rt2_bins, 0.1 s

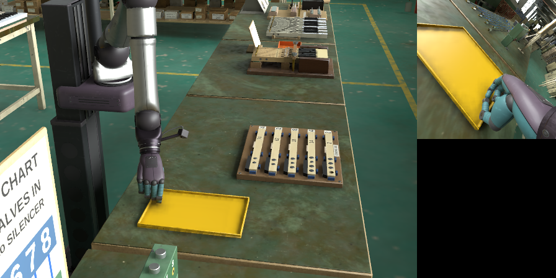R 315 -386 825, 0 0 -100, 32 -95 0, 3, tips 18 33 106, 18 57 108, 6 44 73, -10 40 65, -21 39 59. Base. Camera 697 -1621 1621, -17 89 -42, 98 18 0

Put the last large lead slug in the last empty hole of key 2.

0 128 128 129 128 128 128 255 128 128 128 128 128 128 128 128 127 128 128 127 128 128 127 128 128 128
